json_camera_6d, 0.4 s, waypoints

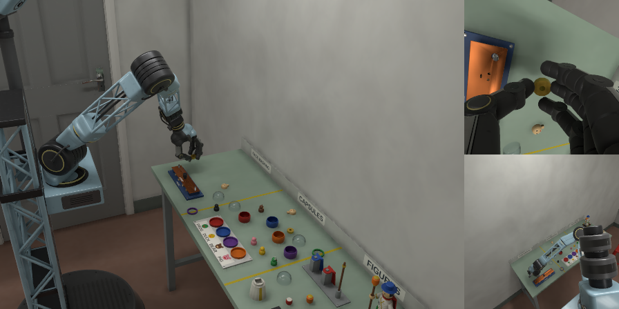R -189 1 2183, 28 70 66, 71 -61 34, 22, tips 0 -22 175, 30 7 176, 0 23 179, -30 6 176. Base. Camera 1138, 2 -88 -47
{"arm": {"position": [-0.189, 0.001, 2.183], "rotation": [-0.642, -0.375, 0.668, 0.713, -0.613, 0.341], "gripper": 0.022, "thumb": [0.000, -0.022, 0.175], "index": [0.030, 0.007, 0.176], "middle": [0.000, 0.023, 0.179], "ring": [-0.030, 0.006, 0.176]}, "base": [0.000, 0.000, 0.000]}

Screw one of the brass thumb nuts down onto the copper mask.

{"arm": {"position": [-0.237, -0.003, 2.173], "rotation": [-0.785, -0.299, 0.542, 0.618, -0.441, 0.651], "gripper": 0.007, "thumb": [0.000, -0.017, 0.174], "index": [0.030, 0.007, 0.176], "middle": [0.000, 0.014, 0.176], "ring": [-0.030, 0.006, 0.176]}, "base": [0.000, 0.000, 0.000]}
